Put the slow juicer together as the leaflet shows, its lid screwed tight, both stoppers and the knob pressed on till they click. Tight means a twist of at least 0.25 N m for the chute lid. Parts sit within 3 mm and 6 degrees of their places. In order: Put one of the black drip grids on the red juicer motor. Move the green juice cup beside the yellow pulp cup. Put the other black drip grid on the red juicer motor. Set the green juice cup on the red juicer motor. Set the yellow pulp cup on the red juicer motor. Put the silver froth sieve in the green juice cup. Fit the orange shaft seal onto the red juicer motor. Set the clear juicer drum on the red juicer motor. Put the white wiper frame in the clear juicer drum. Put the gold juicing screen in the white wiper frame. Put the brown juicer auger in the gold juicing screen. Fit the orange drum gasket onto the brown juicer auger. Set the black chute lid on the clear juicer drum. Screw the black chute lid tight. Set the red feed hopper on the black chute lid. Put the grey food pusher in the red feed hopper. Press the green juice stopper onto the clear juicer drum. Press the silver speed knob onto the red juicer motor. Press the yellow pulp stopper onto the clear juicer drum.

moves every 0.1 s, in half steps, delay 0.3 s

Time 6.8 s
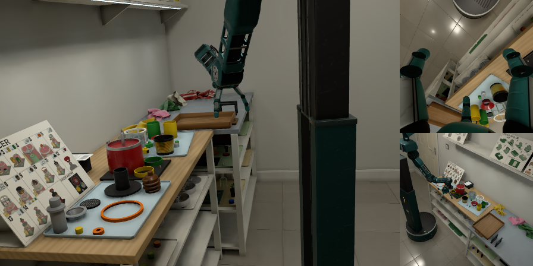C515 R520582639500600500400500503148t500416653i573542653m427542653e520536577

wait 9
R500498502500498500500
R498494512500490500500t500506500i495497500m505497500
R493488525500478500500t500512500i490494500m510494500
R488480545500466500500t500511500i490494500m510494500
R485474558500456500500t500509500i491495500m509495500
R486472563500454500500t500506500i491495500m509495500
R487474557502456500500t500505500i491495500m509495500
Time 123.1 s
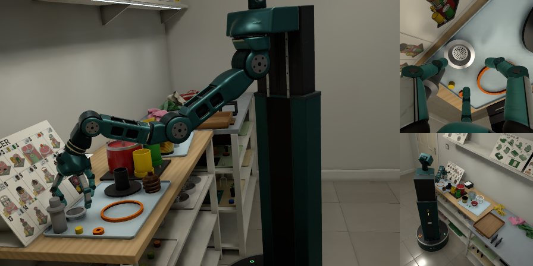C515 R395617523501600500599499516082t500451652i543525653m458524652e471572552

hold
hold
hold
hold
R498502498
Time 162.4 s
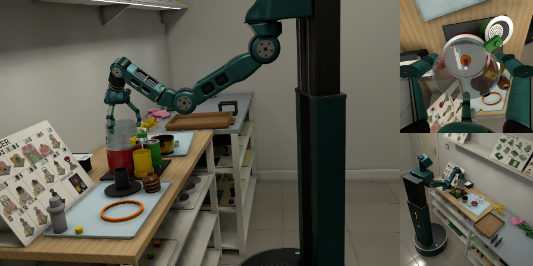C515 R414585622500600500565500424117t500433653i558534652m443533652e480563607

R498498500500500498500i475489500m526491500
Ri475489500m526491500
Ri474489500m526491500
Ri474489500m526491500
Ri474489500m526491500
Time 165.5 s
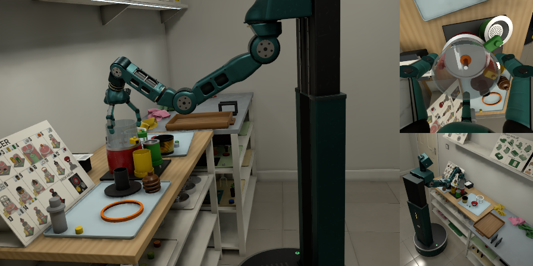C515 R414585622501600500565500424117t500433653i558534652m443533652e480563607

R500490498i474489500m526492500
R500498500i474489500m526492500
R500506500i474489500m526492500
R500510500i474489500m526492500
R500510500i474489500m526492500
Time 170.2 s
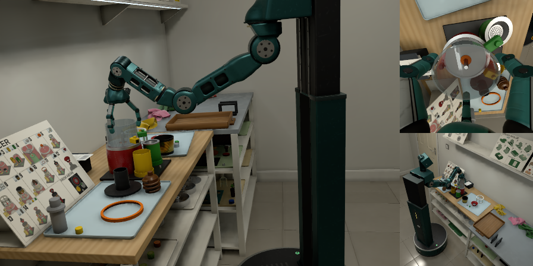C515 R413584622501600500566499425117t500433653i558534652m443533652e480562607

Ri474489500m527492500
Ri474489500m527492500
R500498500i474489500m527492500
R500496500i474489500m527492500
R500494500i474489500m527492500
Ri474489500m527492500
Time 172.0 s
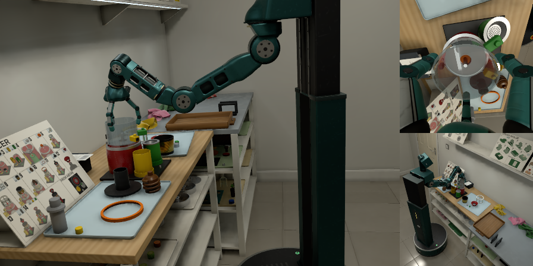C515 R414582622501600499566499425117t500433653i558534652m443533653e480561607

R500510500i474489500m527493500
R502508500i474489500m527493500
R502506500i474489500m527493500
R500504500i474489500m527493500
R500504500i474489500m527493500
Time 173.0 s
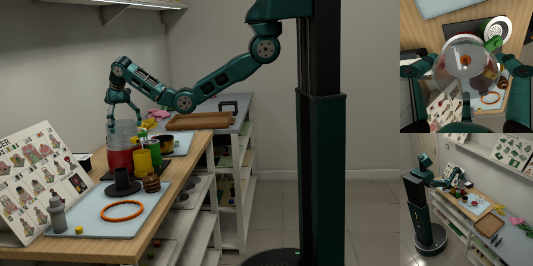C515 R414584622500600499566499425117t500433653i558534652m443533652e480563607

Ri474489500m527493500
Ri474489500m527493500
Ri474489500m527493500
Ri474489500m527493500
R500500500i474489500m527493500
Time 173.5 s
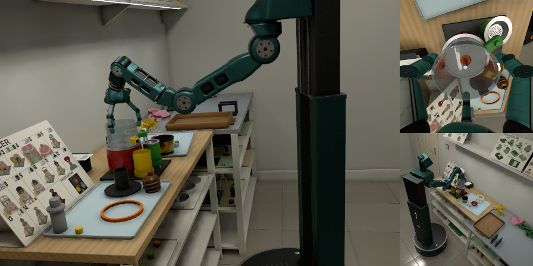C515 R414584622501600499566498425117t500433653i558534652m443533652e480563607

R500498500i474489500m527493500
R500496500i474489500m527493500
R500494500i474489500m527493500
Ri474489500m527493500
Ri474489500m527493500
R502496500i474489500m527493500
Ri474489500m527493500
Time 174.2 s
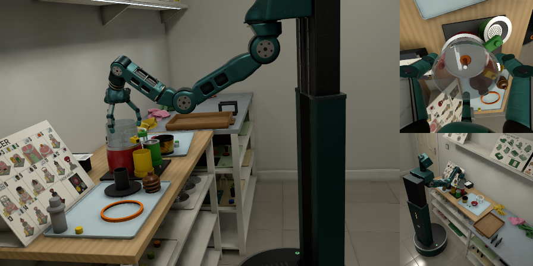C515 R414584622501600498566498425117t500433653i558534652m443533653e480562607

R500498500i474489500m527493500
R500496500i474489500m527493500
R498492500i474489500m527493500
R496488501i474489500m527493500
R496488501i474489500m527493500
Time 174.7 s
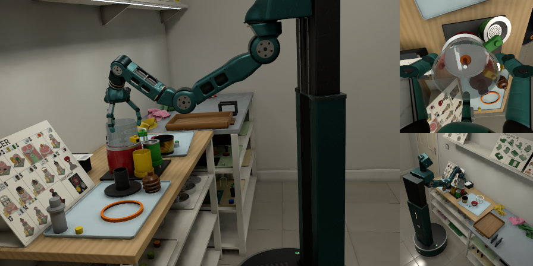C515 R414584622501600498566498425117t500433653i558534652m443533653e480562607

R498490502i474489500m527493500
R500500500i474489500m527493500
R502508500i474489500m527493500
R502510500i474489500m527493500
R500508500i474489500m527493500
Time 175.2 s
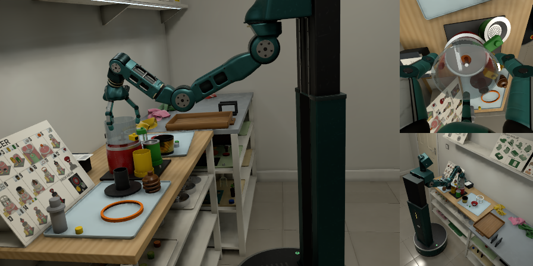C515 R413581622501600498566498425117t500433653i558534652m443533653e479560607

R500506500i474489500m527493500
R500506498i474489500m527493500
R500506498i474489500m527493500
R502506500i474489500m527493500
R502510500i474489500m527493500
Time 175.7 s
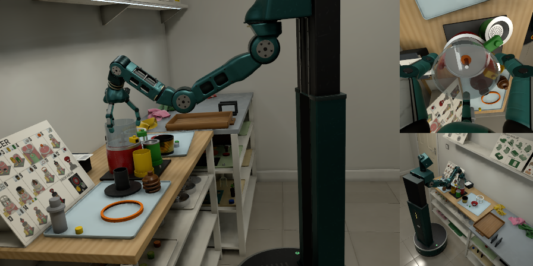C515 R413584622501600498566498425117t500433653i558534652m443533653e480562607

R500512500i474488500m527493500
R498500500i473488500m527493500
R500500500i474488500m527493500
Ri474489500m527493500
Rt501513500i474489500m527493499
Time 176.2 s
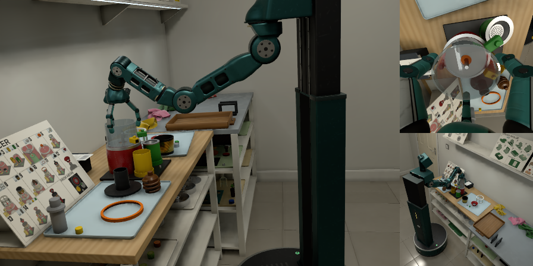C515 R413584622500600499566499425117t500433653i558534652m443533652e480562607

Rt501513500i474489500m527493499
Ri474489500m527493500
Rt501513501i474489500m527493500
R500498500t501513501i474489500m527493500
R500496500t501513501i474489500m527493500
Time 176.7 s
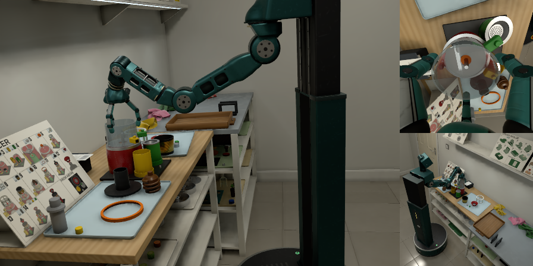C515 R413584622501600498566498425117t500433653i558534652m443533652e480562607

R500496500t501513501i474489500m526493500
R500494500t501513501i474489500m526493500
Rt501513501i474489500m526493500
Rt501513501i474489500m527493500
Rt501513501i474489500m527493500
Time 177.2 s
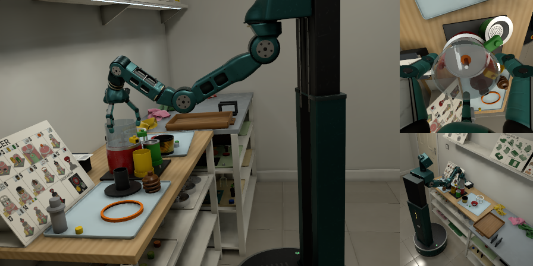C515 R413584622501600498566498425117t500433653i558534652m443533652e480562607

Rt501513501i475489500m526493500
Rt501513501i475489500m526493500
R500494498t501513501i474489500m526493500
R503490496i474488500m527493500
R503486496i474488500m527493500
R501486496i475489500m526493500
R500494498i475489500m526493500
R500504500i475489500m526493500
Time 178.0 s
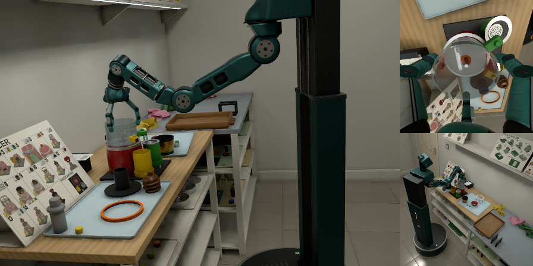C515 R413583622501600498566498425117t500433653i558534652m443533653e479561607

R500508500i474488500m527493500
R500510500i474488500m527493500
R502508500i475488500m526493500
R502506500i475488500m526493500
R500506500t501513500i475488500m526494500
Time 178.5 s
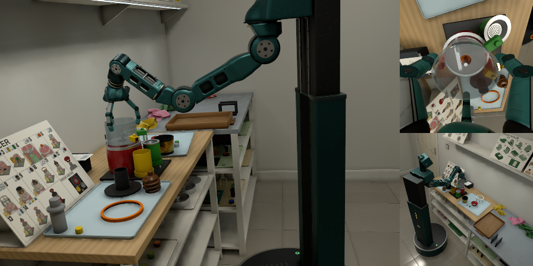C515 R413582621501600498566498425117t500433653i558534652m443533653e479561607

R500506500t501513500i474488500m526494500
R500506500t501513501i474488500m526494500
R500510500t501513501i474488500m527494500
R498500500t501513501i474488500m527494500
R500500500t501513501i474488500m527494500
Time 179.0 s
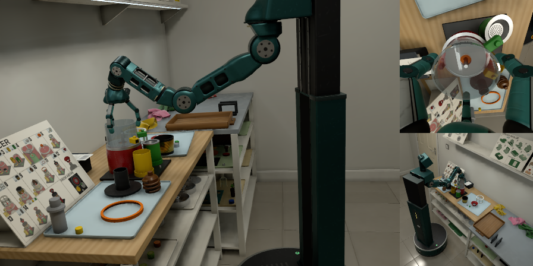C515 R413584622501600498566498425117t500433653i558534652m443533652e480562607

Rt501513501i475488500m526494500
Rt501513501i475488500m526494500
Rt501513501i474488500m527494500
R500500500t501513501i474488500m526494500
Rt501513501i474488500m526494500
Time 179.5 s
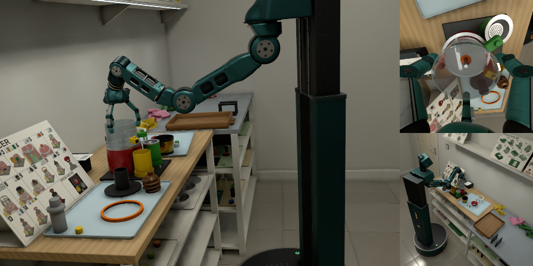C515 R413584622501600498566498425117t500433653i558534652m443533652e480562607

Rt501513501i474488500m526494500
R500498500t501513501i475488500m526494500
R500496500t501513500i475488500m526494500
R500494500t501513500i474488500m526494500
Rt501513501i474488500m526494500
R502494500t501513501i475488500m527494500
Rt501513501i475488500m526494500
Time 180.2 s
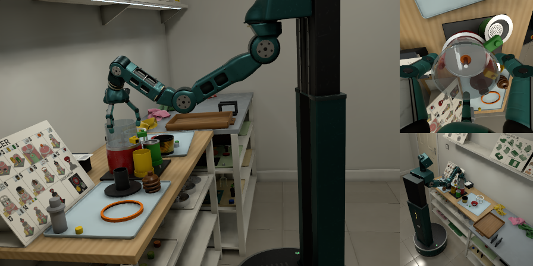C515 R413584622501600498566498425117t500433653i558534652m443533652e480562607

Rt501513501i475488500m526494500
Rt501513501i474488500m526494500
R500496500t501513501i474488500m526494500
R501492504t501513501i475488500m526494500
R503490507t501513501i475488500m526494500
R503488505t501513500i475488500m526494500
R502492502t501513500i474488500m526494500
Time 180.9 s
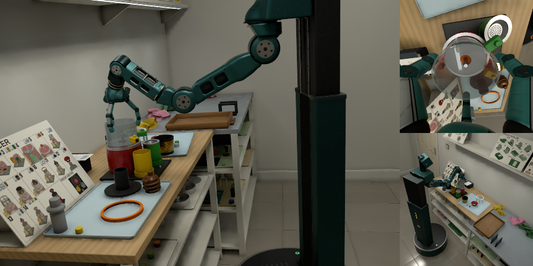C515 R413583622501600498566498425117t500433653i558534652m443533652e480562607

R500500502t501513500i474488500m526494500
R500508500t501513501i475488500m526494500
R500510500t501513501i475488500m526494500
R500510500t501513501i475488500m526494500
R502508500t501513501i474488500m526494500
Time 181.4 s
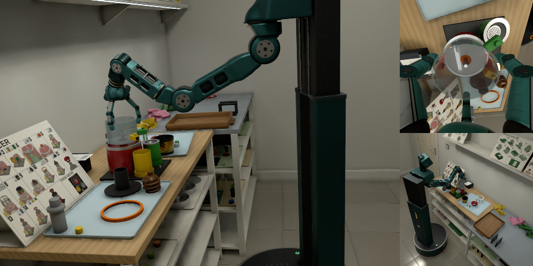C515 R414582623501600498566498425117t500433653i558534652m443533652e479561607

R502506498t501513501i474488500m526494500
R500504500t501513501i474488500m526494500
R500508500t501513501i474488500m526494500
R500510500t501513501i474488500m526494500
R498500500t501513501i474488500m526494500
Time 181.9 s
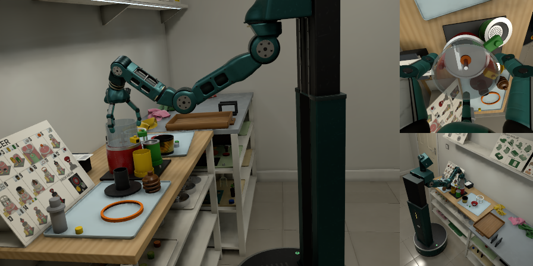C515 R414584623501600499566499425117t500433653i558534652m443533652e480562607

R500500500t501513501i474488500m526494500
Rt501513501i475488500m526494500
Rt501513501i475488500m526494500
Rt501513501i474488500m526494500
Rt501513501i474488500m526494500
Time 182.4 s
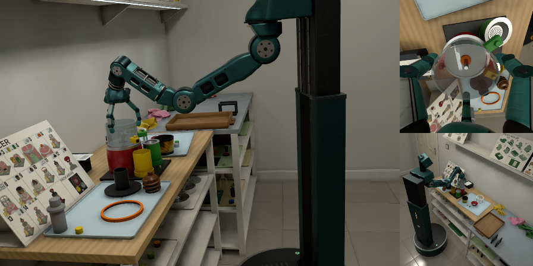C515 R413584623501600499566498425117t500433653i558534652m443533652e480562607

Rt501513501i474488500m526494500
R500500500t501513501i474488500m526494500
R500498500t501513501i474488500m526494500
R500496500t501513501i474488500m526494500
R500494500t501513501i475488500m526494500
Rt501513500i475488500m526494500
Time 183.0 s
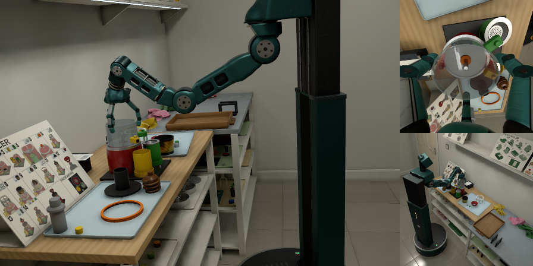C515 R414584623501600499566498425117t500433653i558534652m443533652e480562607

R502494500t501513500i475488500m526494500
Rt501513500i475488500m526494500
Rt501513501i475488500m526494500
Rt501513501i475488500m526494500
Rt501513501i475488500m526494500
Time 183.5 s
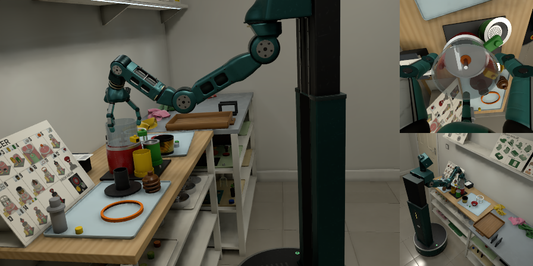C515 R414583623501600498566498425117t500433653i558534652m443533652e480562607

R498500498500498500500t501513501i475488500m526494500
Rt501513501i475488500m526494500
R499498496498498498500t501513501i475488500m526494500
R498498498t501513501i475488500m526494500
R500500500t501513501i475488500m526494500
R500502500t501513501i475488500m526494500
R500504500t501513501i475488500m526494500
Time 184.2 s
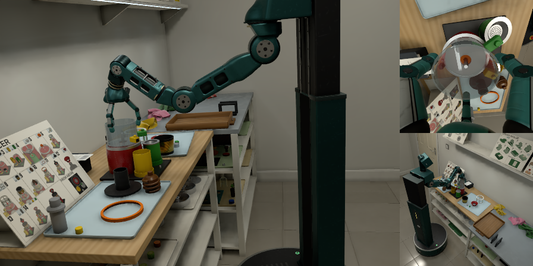C515 R413584622502600498567497426117t500433653i558534652m443533652e480562607

R502504500t501513500i475488500m526494500
R502504500t501513500i474488500m526494500
R500508500t501513501i474488500m526494500
R500510500t501512501i474488500m526494500
R500500500t501512501i474488500m526494500
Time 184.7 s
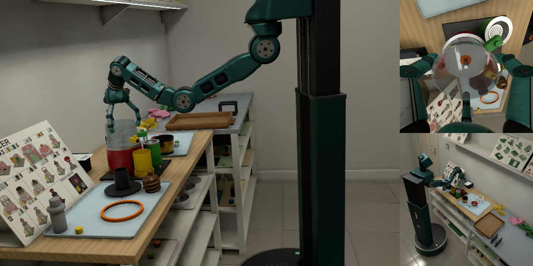C515 R413584622502600498567497426117t500433653i558534652m443533652e480562607

Rt501513501i474487500m526494500
Rt501513501i475488500m526494500
R500500500t501513501i475488500m526494500
Rt501513501i475488500m526494500
Rt501513501i475488500m526494500
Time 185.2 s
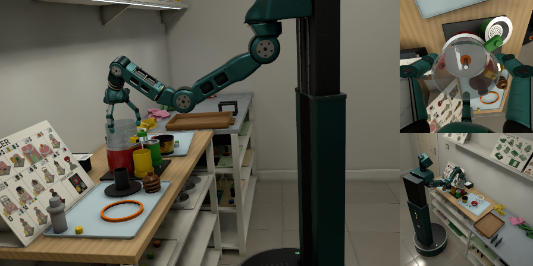C515 R413584622502600498567497426117t500433653i558534652m443533652e480562607

Rt501513501i475488500m526494500
Rt501513501i475488500m526494500
R502502500t501513501i475488500m526494500
Rt501513501i475488500m526494500
Rt501513501i474487500m526494500
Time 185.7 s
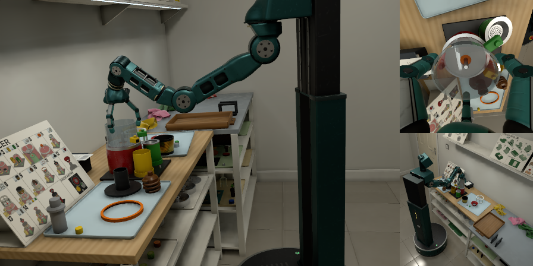C515 R413584622502600498567497426117t500433653i558534652m443533652e480562607

R500498502t501513500i475488500m526494500
R502498502t501513500i475488500m526494500
R502500500t501513501i475488500m526494500
Rt501512501i475488500m526494500
R500500500t501512501i475488500m526494500
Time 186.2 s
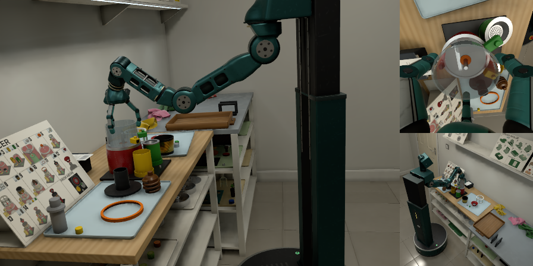C515 R413585622502600498567497426117t500433653i558534652m443533652e480562608

R500500500t501513501i475488500m526494500
R500502500t501513501i475487500m526494500
R500502500t501513501i475488500m526494500
Rt501513501i475488500m526494500
R500500500t501513500i475488500m526494500
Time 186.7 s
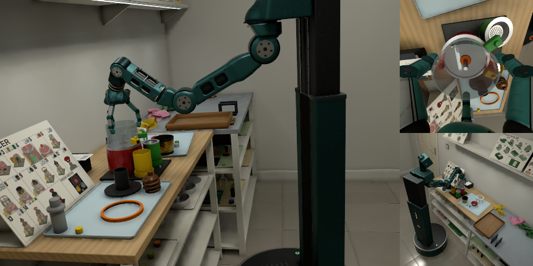C515 R414585622502600498567497426117t500433653i558534652m443533652e480563608

Rt501512500i475488500m526494500
Rt501512500i475488500m526494500
Rt501512501i475488500m526494500
Rt501513501i475487500m526494500
Rt501513501i475487500m526494500
R502500500t501513501i475487500m526495500
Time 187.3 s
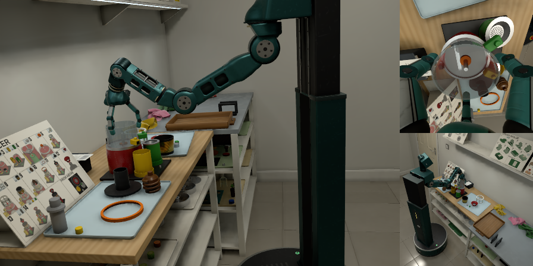C515 R413586622502600498567497426117t500433653i558534652m443533652e480563608

Rt501513501i475488500m526495500
R500502500t501512501i475488500m526494500
Rt501512501i475487500m526494500
Rt501513501i475487500m526495500
Rt501513501i475487500m526495500
Rt501513501i475487500m526495500
Rt501512501i475487500m526495500
R502500500t501510501i480490501m519493501
Rt500504500i492496501m508498501
Rt500499500i501500500m499500500
hold
Rt500498500i501501500m499501500
R500500500t500498500i502501500m499501500
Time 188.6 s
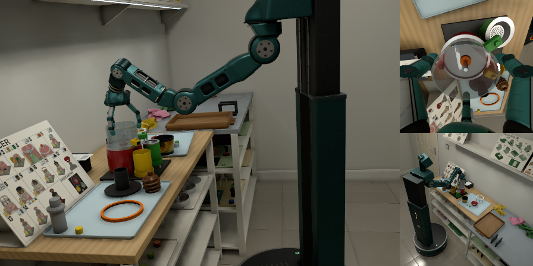C515 R414587622502600498567497426119t500432653i559534652m442534653e481563608

Rt500495500i504502500m496502500
Rt500496500m496502500
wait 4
R500496500t500501500
R500478500
R500458500
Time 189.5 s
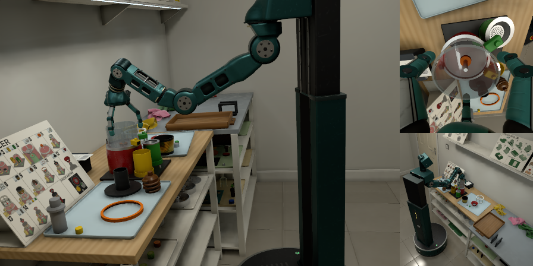C515 R414587622502600498567497426131t500426653i563537652m437537653e481563608

R499454508
R498462522500504500500
R495474550500512500500
R489482579502520500500
R486494607502524500500
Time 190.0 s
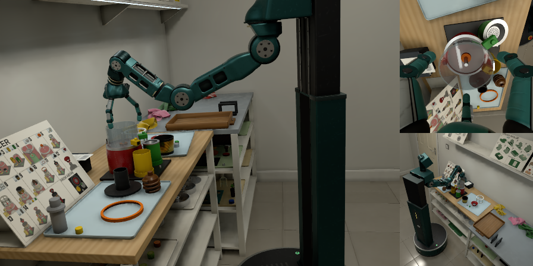C515 R413579624502600498567497426130t500427653i563537652m437537653e478559608

R486504619502526500500
R489530612502516502500
R495556595502502502500
R504578576502484502500
R509586563504468503500
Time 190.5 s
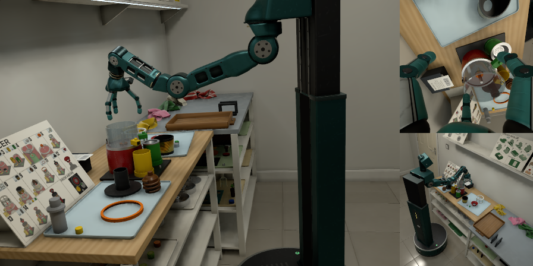C515 R410577649501600499551498414130t500427653i563537652m437537653e476550620

R510574547504466503500
R506552532502472502500
R503528515502484502500
hold
hold
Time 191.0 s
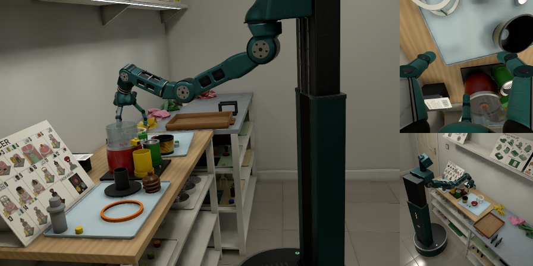C515 R412596667501600500567500426130t500427653i563537652m437537653e482557631

hold
B501500499
B507500490
B519500474
R497502504 B531499457
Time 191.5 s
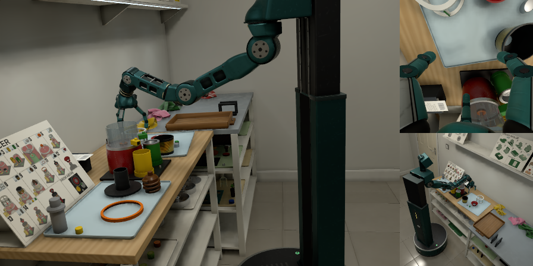C515 R412598668500600501571501429130t500427653i563537652m437537653e484559632

B538498446
R495506505 B539498445
B534499454
B522499470
R505494495
